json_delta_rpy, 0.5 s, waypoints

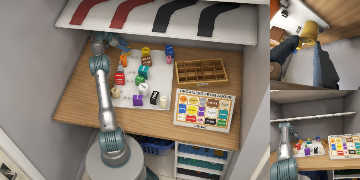R 764 156 68, 35 -60 -72, 86 51 0, 48. Base. Camera -626 -467 1526, 56 25 -79, 29 -95 -9

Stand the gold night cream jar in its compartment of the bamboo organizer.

{"arm": {"position": {"x": -16.5, "y": -41.2, "z": 47.9}, "rotation": {"roll": -3.4, "pitch": -2.1, "yaw": 3.2}, "grip": 0.49}, "base": {"forward": 0.2, "left": 0.0, "turn_left": 0.0}}
